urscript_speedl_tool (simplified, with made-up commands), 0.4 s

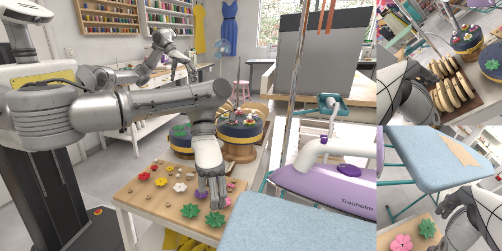R 47 361 415, -1 100 1, 6 1 -100, 63, tips 12 11 134, 26 90 135, 7 90 136, -11 44 71. L -40 182 1059, 0 100 0, -93 0 37, 104, tips 9 10 133, 25 -112 135, 6 -113 135, -11 -113 131. Base. Camera 452, -2 38 92, 100 5 0

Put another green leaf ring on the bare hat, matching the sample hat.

right: speedl(in_tool([0.006, 0.048, 0.070, -0.02, -0.01, 0.36]), a=5)
right: rq_move(100)
right: set_thumb([0.000, 0.000, 0.000])
right: set_index([0.000, 0.000, 0.000])
right: set_middle([0.000, 0.000, 0.000])
right: set_ring([0.000, 0.000, 0.000])
left: speedl(in_tool([0.000, 0.000, 0.000, 0.00, 0.00, 0.00]), a=5)
left: rq_move(0)
left: set_thumb([0.000, 0.000, 0.000])
left: set_index([0.000, 0.000, 0.000])
left: set_middle([0.000, 0.000, 0.000])
left: set_ring([0.000, 0.000, 0.000])
set_base([0.000, 0.000, 0.000])
